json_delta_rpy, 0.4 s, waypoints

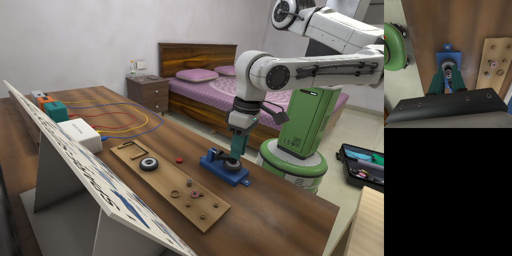R 710 172 83, 1 1 -100, 94 33 1, 20. Camera 1093 461 370, -54 -72 -44, -82 57 7

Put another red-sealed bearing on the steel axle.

{"arm": {"position": {"x": 0.1, "y": 0.2, "z": -5.2}, "rotation": {"roll": 0.0, "pitch": -0.1, "yaw": 0.0}, "grip": 0.38}}
